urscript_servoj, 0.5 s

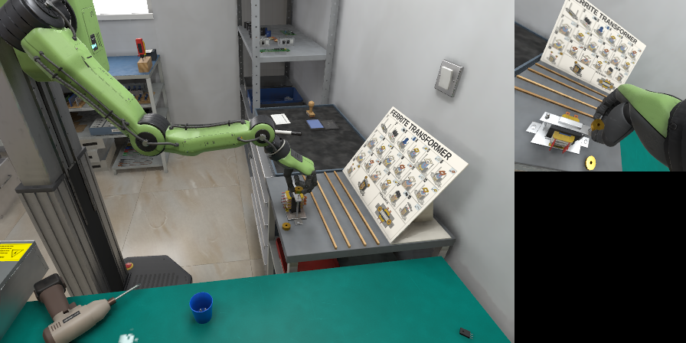R joints 34 4 63 -59 8, 679 -198 968, 2 3 -100, 99 -15 2, 17, tips 14 28 124, 24 61 126, 6 61 125, -10 37 63. Torso joints 877. Base. Camera 511 -952 1519, 5 84 -54, 100 -6 -1
servoj([0.5917, 0.0676, 1.1011, -1.0301, 0.1429])
rq_move(209)
set_thumb([0.014, 0.028, 0.124])
set_index([0.024, 0.061, 0.126])
set_middle([0.006, 0.061, 0.125])
set_ring([-0.010, 0.037, 0.063])
set_torso([0.877])
set_base([0.000, 0.000, 0.0000])

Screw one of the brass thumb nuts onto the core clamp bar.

servoj([0.5934, 0.0627, 1.0814, -1.0120, 0.1353])
rq_move(248)
set_thumb([0.016, 0.042, 0.121])
set_index([0.023, 0.053, 0.123])
set_middle([0.006, 0.056, 0.123])
set_base([0.000, 0.000, -0.0003])
